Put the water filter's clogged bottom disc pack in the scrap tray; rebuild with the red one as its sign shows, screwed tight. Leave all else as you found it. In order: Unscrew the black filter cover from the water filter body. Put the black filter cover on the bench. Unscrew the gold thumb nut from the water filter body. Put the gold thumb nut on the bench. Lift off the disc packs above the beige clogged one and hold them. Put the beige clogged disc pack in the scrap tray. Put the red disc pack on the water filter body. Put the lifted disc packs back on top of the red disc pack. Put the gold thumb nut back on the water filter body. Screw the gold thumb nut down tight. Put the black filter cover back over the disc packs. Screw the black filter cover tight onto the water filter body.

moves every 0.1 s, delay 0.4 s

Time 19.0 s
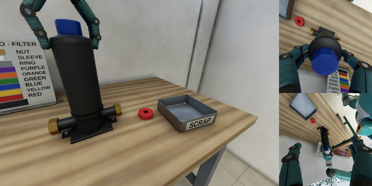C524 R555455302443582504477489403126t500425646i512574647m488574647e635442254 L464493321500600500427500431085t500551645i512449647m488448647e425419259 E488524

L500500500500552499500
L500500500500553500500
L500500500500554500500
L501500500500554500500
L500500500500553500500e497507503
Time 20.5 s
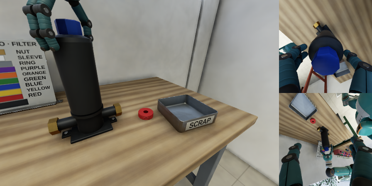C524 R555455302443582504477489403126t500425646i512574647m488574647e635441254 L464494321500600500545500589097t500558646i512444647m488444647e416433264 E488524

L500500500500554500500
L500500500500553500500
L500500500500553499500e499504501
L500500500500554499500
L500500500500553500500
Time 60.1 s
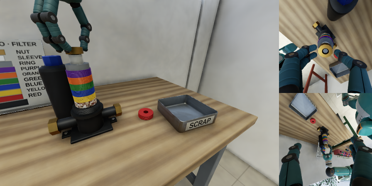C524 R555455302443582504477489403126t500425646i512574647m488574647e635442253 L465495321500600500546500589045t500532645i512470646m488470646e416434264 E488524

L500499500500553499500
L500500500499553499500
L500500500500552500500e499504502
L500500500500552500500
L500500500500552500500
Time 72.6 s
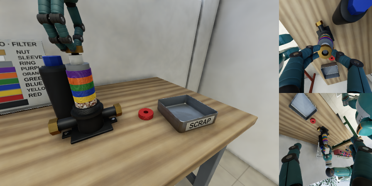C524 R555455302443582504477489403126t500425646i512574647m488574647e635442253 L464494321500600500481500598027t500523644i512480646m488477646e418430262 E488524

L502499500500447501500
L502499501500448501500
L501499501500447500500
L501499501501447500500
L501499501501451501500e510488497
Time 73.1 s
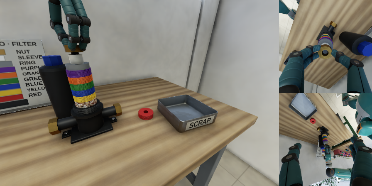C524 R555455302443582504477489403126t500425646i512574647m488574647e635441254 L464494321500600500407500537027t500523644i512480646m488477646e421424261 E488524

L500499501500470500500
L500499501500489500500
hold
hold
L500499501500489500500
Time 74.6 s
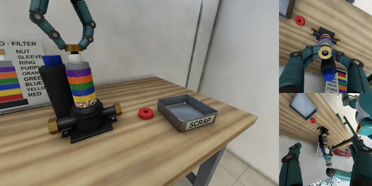C524 R555454302443582504477489403126t500425646i512574647m488574647e635441254 L464493320500600500431500427028t500524645i512480646m488477646e426417259 E488524

L500500500500538500500t500506500i500492500m500495500
L500500500499548500500t500506500m500496500
L500501500499552500500t500503500m500497500
L500501500500552499500
L500500499500552499500e494507501
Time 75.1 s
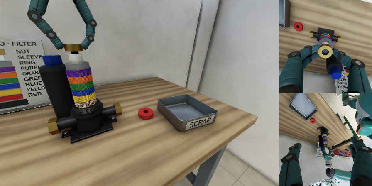C524 R555454302443582504477489403126t500425646i512574647m488574647e635441254 L464493321500600501409500458038t500529645i512475646m488473646e424420260 E488524

L500500499500552500500
L501499500500552500500
L500502500499552500500
L500500501500553500500
L500500500500552499500
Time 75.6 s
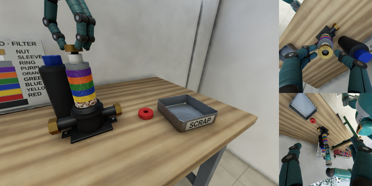C524 R555455302443582504477489403126t500425646i512574647m488574647e635442253 L464493321500600500415500553045t500532645i512470646m488470646e420425261 E488524

L500500499500552499500
L500500500500552500500
L500500500500552500500e498505502
L500500500500552500500
L500500500500553499500
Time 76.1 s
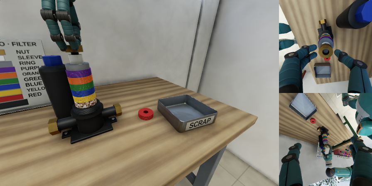C524 R555455302443582504477489403126t500425646i512574647m488574647e635442253 L464494321500600500498500600045t500532645i512470646m488470646e417431263 E488524

L500500500500553499500
L500500500500552500500
L500500500500552500500
L501500500500552500500e500504501
L500500500500552500500
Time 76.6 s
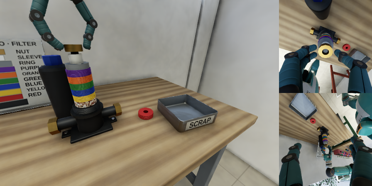C524 R555454302443582504477489403126t500425646i512574647m488574647e635441254 L464493321500600500583500556045t500532645i512470646m488470646e415435264 E488524

L500499500500552499500
L500501500499553499500
L500501500500553500500
L500500500500552500500
L500500500500552500500
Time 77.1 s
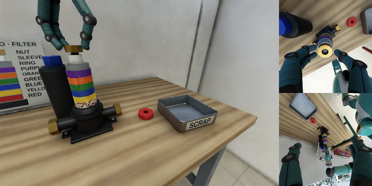C524 R555455302443582504477489403126t500425646i512574647m488574647e635442253 L464494321500600500592500461045t500532645i512470646m488470646e415439265 E488524

L501500500500553499500e500503501
L500500500500553499500
L500500500500550500500t500497500i500503500m500504500
L500501500500541500500t500496500i500504500m500505500
L500500500500530500500
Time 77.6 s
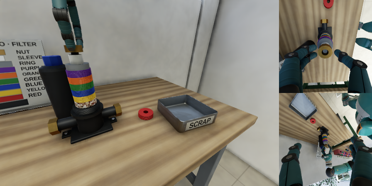C524 R555455302443582504477489403126t500425646i512574647m488574647e635442253 L464494321500600500517500401045t500532645i512470646m488470646e414442266 E488524

L500500500500517500500t500496500i500504500m500505500
L500500500500506500500t500496500i500504500m500505500
L500500500500502500500t500496500i500504500m500505500
Lt500496500i500504500m500499500
L500500500500501500500t500501501i500504501m500499500
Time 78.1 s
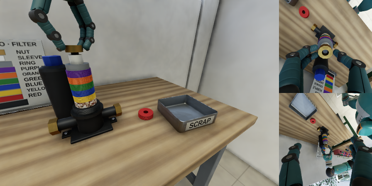C524 R555455302443582504477489403126t500425646i512574647m488574647e635442253 L464494321500600500452500412037t500528645i512474646m488475646e414444266 E488524

L500500500500499500500t500499500i500499500m500502499
L500500500500489500500t500488496i500508497m500512497
L500500500500476500500t500477491i500516494m500519494
L500499500500462500500t500480492i500514495m500516495
L500499499500452501500t500478491i500516495m500518494e501492499
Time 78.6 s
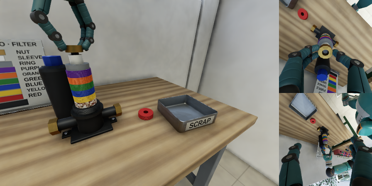C524 R555455302443582504477489403126t500425646i512574647m488574647e635442253 L464494321500600500450500413033t500527646i512477647m488475647e414445266 E488524

L500499500500448501500
L500499499500447500500t500477490i500518494m500520493
L500499499500447500500t500475489i500520493m500521492
L500499499500447500500t500473488i500521492m500523491
L500499499500447500500t500471486i500523491m500525490e502491498
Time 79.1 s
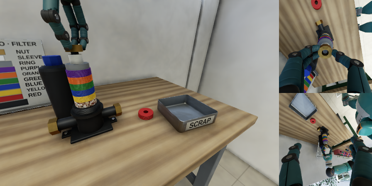C524 R555455302443582504477489403126t500425646i512574647m488574647e635441254 L464493321500600500521500402028t500524645i512478646m488478646e414442266 E488524

L500499499500447500500
L500498499500447500500
L500498498500447500500i500524491
L500498498500447500500
L500498498500448500500e503490497
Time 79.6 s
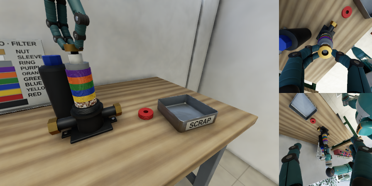C524 R555455302443582504477489403126t500425646i512574647m488574647e635441253 L464493321500600501594500465028t500523644i512478646m488478646e415438265 E488524

L501498498500448500500
L501498498500447500500
L501498498500447500500
L501498498500447500500
L502498498500447500500e504489497
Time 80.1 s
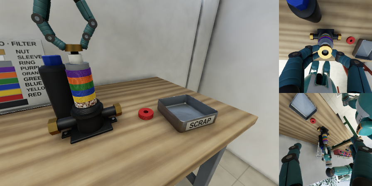C524 R555455302443582504477489403126t500425646i512574647m488574647e635442253 L464494321500600501580500560028t500523644i512478646m488478646e416435264 E488524

L502498498500448500500
L502498498500448500500
L502498498500447500500
L502498498500447500500
L502498499500447500500
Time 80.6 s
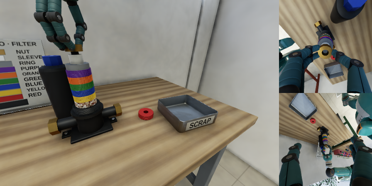C524 R555455302443582504477489403126t500425646i512574647m488574647e635442253 L464493321500600500492500600028t500523644i512479646m488478646e418430263 E488524

L502498499500448501500e509487497
L502498499500448501500
L502498499500447500500
L502498499501447500500
L502498499501447501500
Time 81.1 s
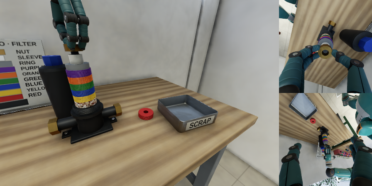C524 R555455302443582504477489403126t500425646i512574647m488574647e635441253 L464493321500600500412500547028t500523644i512479646m488478646e420425261 E488524

L502498500500451501500
L501498500500470500500
L501498500500490500500
hold
L501498500500500500500
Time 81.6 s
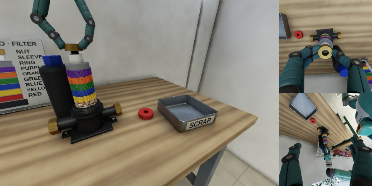C524 R555455302443582504477489403126t500425646i512574647m488574647e635441253 L464493320500600500412500452028t500524644i512479646m488478646e424420260 E488524

L501498499500498500500
L501498499500488500500
L501497500500479500500
L501495500500484501500e507493498
L501494500e506494498
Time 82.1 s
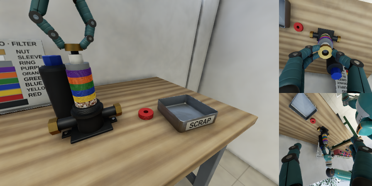C524 R555455302443582504477489403126t500425646i512574647m488574647e635441253 L464493320500600500418500443028t500523644i512479646m488478646e424419259 E488524

L501494499500499500500
hold
hold
L501494500500501500500t500477491i500518494m500519494
Lt500492497i500506498m500507498
